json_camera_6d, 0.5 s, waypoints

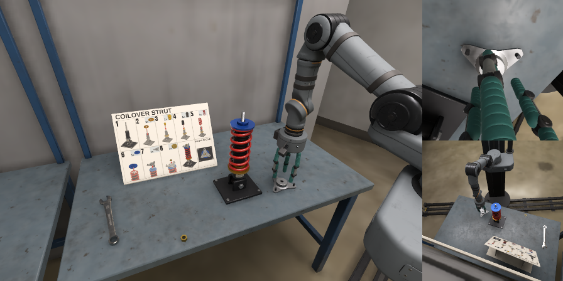R 299 139 905, -1 85 52, 99 -5 10, 58. Base. Camera 646, 0 -86 -52
{"arm": {"position": [0.299, 0.139, 0.905], "rotation": [-0.109, -0.519, 0.848, 0.994, -0.051, 0.097], "gripper": 0.058}, "base": [0.000, 0.000, 0.000]}

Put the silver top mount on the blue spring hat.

{"arm": {"position": [0.299, 0.169, 0.922], "rotation": [-0.108, -0.516, 0.850, 0.994, -0.046, 0.098], "gripper": 0.058}, "base": [0.000, 0.000, 0.000]}
